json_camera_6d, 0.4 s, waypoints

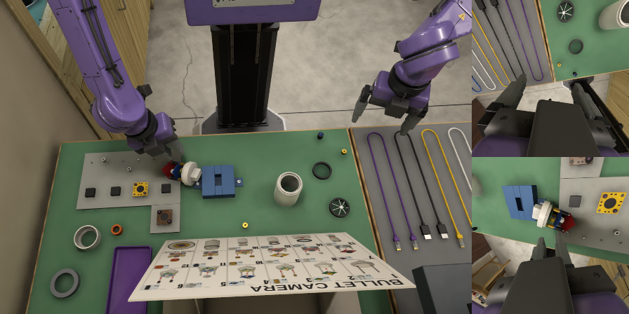R -148 -16 810, 32 36 88, -92 35 19, 22. L 314 -78 743, 0 47 89, -94 -29 16, 94. Base. Camera 796, 0 -46 -89
{"right": {"position": [-0.148, -0.016, 0.810], "rotation": [0.242, 0.865, -0.440, -0.915, 0.354, 0.192], "gripper": 0.022}, "left": {"position": [0.314, -0.078, 0.743], "rotation": [-0.327, 0.837, -0.439, -0.945, -0.288, 0.156], "gripper": 0.094}, "base": [0.000, 0.000, 0.000]}

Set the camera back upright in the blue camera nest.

{"right": {"position": [-0.139, -0.019, 0.807], "rotation": [0.547, 0.500, -0.672, -0.616, 0.784, 0.081], "gripper": 0.022}, "left": {"position": [0.314, -0.078, 0.743], "rotation": [-0.327, 0.837, -0.439, -0.945, -0.288, 0.156], "gripper": 0.094}, "base": [0.000, 0.000, 0.000]}
